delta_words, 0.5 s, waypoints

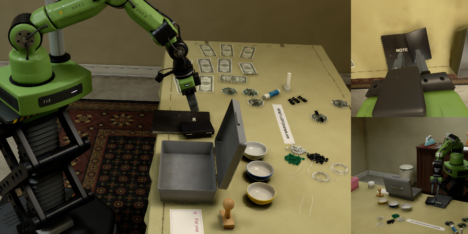R 88 830 1485, 30 95 1, 7 -1 -100, 32. Camera 926, 2 51 86, 100 -3 0

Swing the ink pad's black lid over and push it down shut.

R left 17 up 40 tipaway 0 open 62
